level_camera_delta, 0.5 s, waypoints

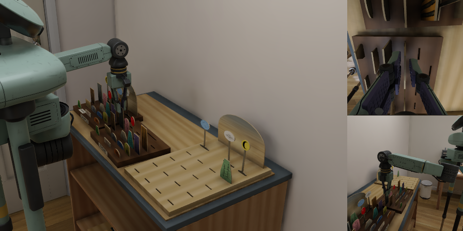R -212 656 1502, 0 100 0, 86 0 51, 14. Base. Camera 784, 0 42 91, 100 -1 0

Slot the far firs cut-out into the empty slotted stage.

R539462462500500500500
